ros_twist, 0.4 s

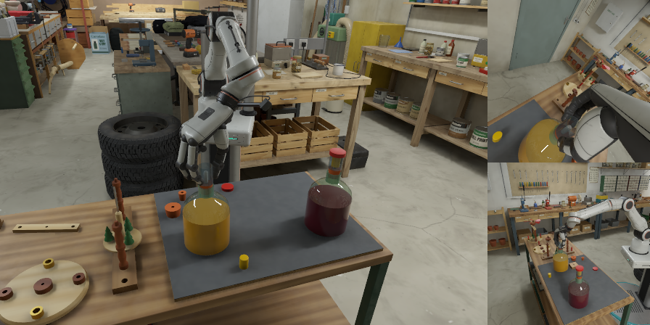R 789 103 244, 3 0 -100, 64 -76 2, 30, tips 20 39 176, 34 90 177, 9 90 176, -15 61 79, -31 60 72. Base. Camera 1564 261 690, -89 -6 -46, -9 100 3

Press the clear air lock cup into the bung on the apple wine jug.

twist: {linear: {x: 0.006, y: 0.000, z: 0.051}, angular: {x: 0.00, y: 0.00, z: 0.00}}
gripper: {position: 0.015}
thumb: {thumb_x: 0.000, thumb_y: 0.000, thumb_z: 0.000}
index: {index_x: 0.000, index_y: 0.000, index_z: 0.000}
middle: {middle_x: 0.000, middle_y: 0.000, middle_z: 0.000}
ring: {ring_x: 0.000, ring_y: 0.000, ring_z: 0.000}
little: {little_x: 0.000, little_y: 0.000, little_z: 0.000}
cmd_vel: {linear: {x: 0.000, y: 0.000}, angular: {z: 0.000}}
